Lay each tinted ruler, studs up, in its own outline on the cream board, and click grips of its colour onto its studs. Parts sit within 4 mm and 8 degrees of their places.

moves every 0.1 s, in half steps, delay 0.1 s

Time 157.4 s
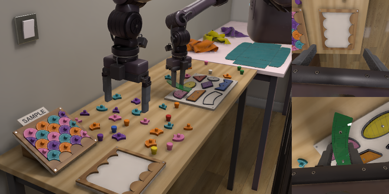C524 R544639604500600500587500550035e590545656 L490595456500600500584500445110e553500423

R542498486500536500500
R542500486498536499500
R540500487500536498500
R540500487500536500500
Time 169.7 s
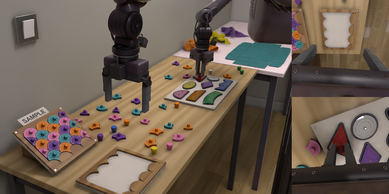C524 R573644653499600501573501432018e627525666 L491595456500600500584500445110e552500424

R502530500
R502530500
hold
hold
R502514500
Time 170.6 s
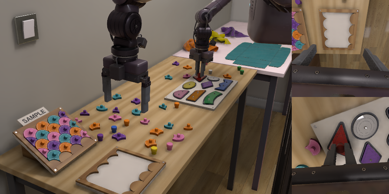C524 R573644653500600500573500432018e628525666 L490595457500600500584500445110e552501424

hold
hold
hold
hold
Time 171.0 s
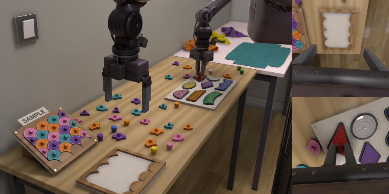C524 R573643653500600500573500432018e628525666 L491595457500600500584500445110e553501424

hold
hold
R504498499
hold
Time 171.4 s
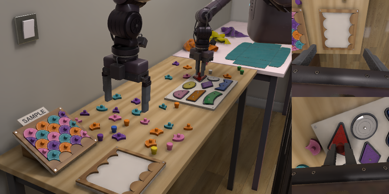C524 R573643653500600500573500432018e628524666 L491595457500600500584500445110e553501424

hold
hold
R502504500
R502508500500500500516
R502506500
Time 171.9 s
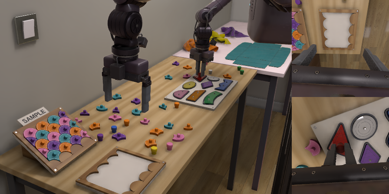C524 R573644653500600500573500432018e627525666 L490595457500600500584500445110e553500424

hold
hold
hold
hold
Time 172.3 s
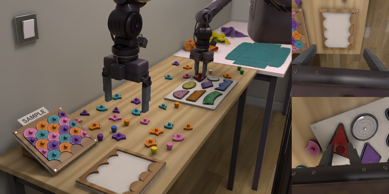C524 R573645653500600500573500432034e627525666 L490595457500600500584500445110e552501424

hold
hold
R502480500
R505464505
R524462531
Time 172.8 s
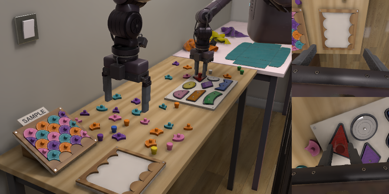C524 R573642653500600500573500432034e630524666 L490595457500600500584500445110e553501424

R545470559
R557482577e560488484
R560494581e548494487
R554504572e533498490 Le495500503
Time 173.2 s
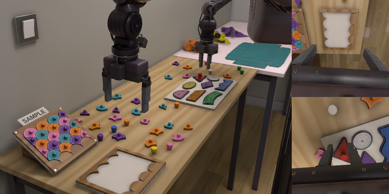C524 R583637667500600500573500432034e643521663 L491595457500600500584500445110e553501423

R542510558
R527512537
R519514520
R508508508
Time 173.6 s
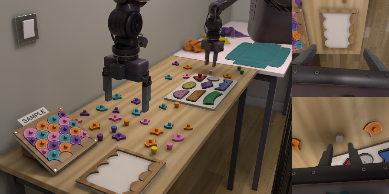C524 R591639678500600500573500432034e645521662 L490595457500600500584500445110e552501424

hold
hold
hold
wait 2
R499498496
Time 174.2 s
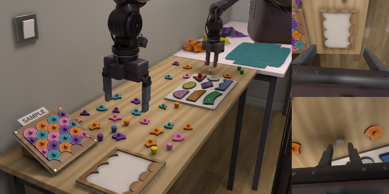C524 R591640679500600500573500432034e645521662 L491595457500600500584500445110e552501423

hold
hold
hold
R502514500
R502528500
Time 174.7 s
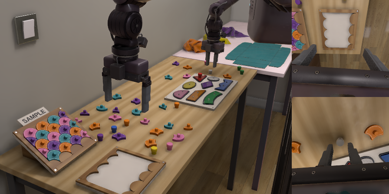C524 R591640678500600500573500432034e644521663 L491595457500600500584500445110e552501423

R502532500
R502530500
R502522500
R502512500
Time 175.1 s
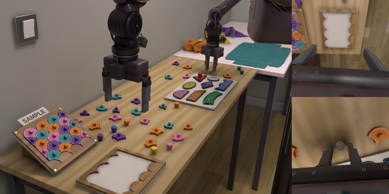C524 R591647679500600500573500432034e639522664 L490595457500600500584500445110e552501423

R504504499
R501500498
hold
R501498498500500500466
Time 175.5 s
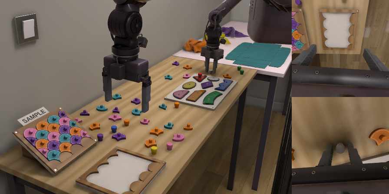C524 R591648678500600500573500432034e638522664 L491595457500600500584500445110e552501423

R502498500
hold
hold
hold
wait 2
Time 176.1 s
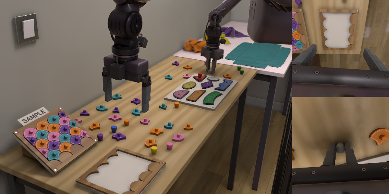C524 R591648679500600500573500432019e638522664 L491595457500600500584500445110e552501423

hold
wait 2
R501480498
R501460494
R500444475
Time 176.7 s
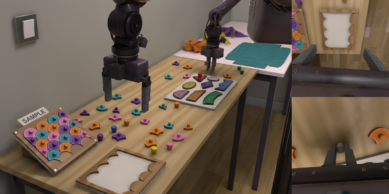C524 R591643678500600500573500432018e642521663 L490595457500600500584500445110e552501423

R501438451
R498456422e536496487
R498480404e515502492
R497496408e502504500
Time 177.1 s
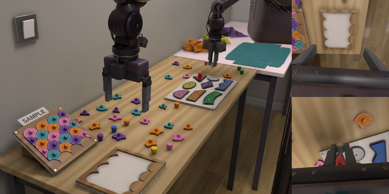C524 R591635663500600500573500432018e649520660 L491595457500600500584500445110e552501423

R499502426e493504506
R498504449
R501508467
R501504485
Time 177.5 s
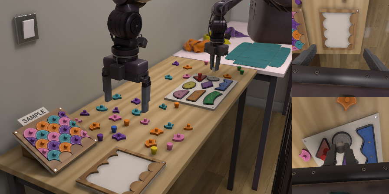C524 R590636651500600500573500432018e648520661 L490595457500600500584500445110e552501424

R503500495
hold
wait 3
R502500501
hold
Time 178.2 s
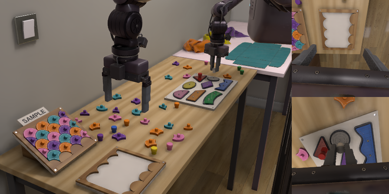C524 R590636650500600500573500432018e648520661 L490595457500600500584500445110e552501424

hold
hold
R502514500
R500528500
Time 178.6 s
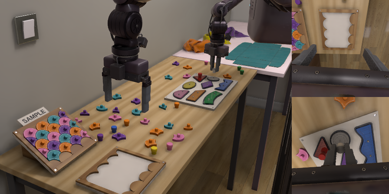C524 R590638650500600500573500432018e647520662 L491595457500600500584500445110e552501424

R500530500
R500524502500500502500
R502518500
R504514499
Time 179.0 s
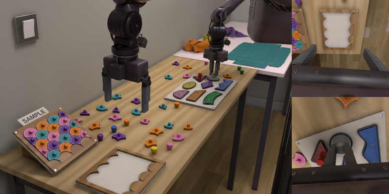C524 R590644651500600500573500432018e643521663 L490595457500600500584500445110e552501424

R501514498
R502522500
R502528500
R502532500
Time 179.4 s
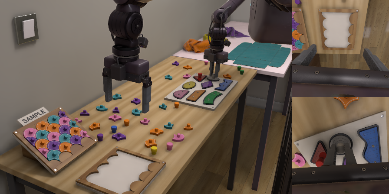C524 R590644651499600501573501432018e641521663 L491595456500600501584500445110e552501424

R502532500
R502530500
R499502506500500500500 L499498506
hold
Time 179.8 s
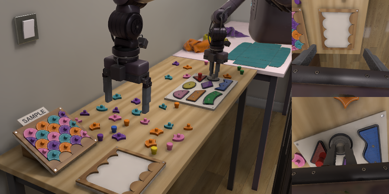C524 R590644651500600501573501432019e642522663 L491595456500600500584500445110e552501424

R501504504
hold
hold
R499500504500500500500 L502498501
